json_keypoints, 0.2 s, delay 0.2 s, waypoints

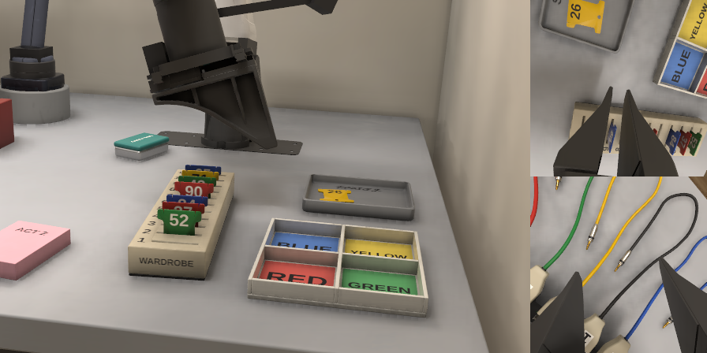R 319 -318 854, 53 23 -81, 76 -56 34, 75. L 299 387 819, 14 32 -94, 98 12 18, 13. Camera 949 472 984, -95 -13 -30, -15 99 4
{"right": {"points": [254.8, -345.3, 951.3, 283.0, -291.3, 837.5, 354.8, -344.6, 869.7]}, "left": {"points": [282.8, 348.0, 931.8, 315.2, 388.8, 822.5, 282.9, 384.9, 816.5]}}

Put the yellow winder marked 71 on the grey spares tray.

{"left": {"points": [308.0, 316.3, 931.6, 335.6, 354.8, 820.1, 302.9, 351.4, 815.8]}}
